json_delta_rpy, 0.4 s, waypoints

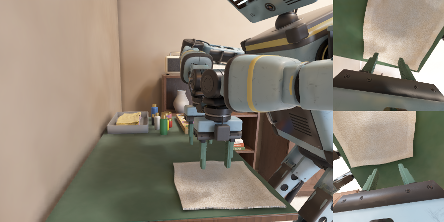R 410 55 90, 0 -1 -100, 100 1 0, 55. L 415 233 91, 0 0 -100, -100 -2 0, 56. Base. Camera 585 731 338, -8 -98 -21, -100 8 0

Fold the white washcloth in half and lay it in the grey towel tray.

{"right": {"position": {"x": -29.1, "y": 26.9, "z": -39.9}, "rotation": {"roll": 0.1, "pitch": 0.2, "yaw": -0.8}}, "left": {"position": {"x": -26.4, "y": 28.2, "z": -40.1}, "rotation": {"roll": 0.1, "pitch": 0.1, "yaw": -0.8}}}
